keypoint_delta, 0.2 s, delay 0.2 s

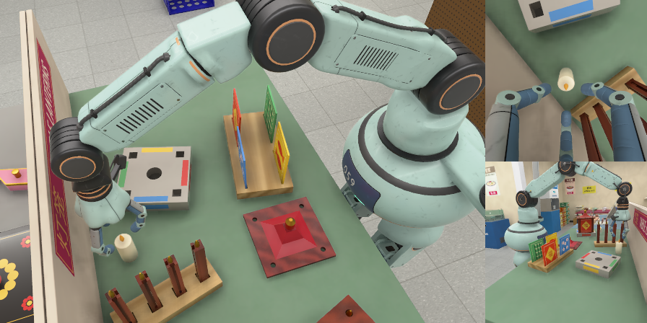R -248 711 389, 0 100 -1, 75 0 -66, 53, tips 0 -35 146, 30 17 146, -30 17 146. Base. Camera 1630, 0 78 62, 100 -1 0

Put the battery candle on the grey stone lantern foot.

R501503501495500504501501498t500500500i501500500m499500500 B500500500
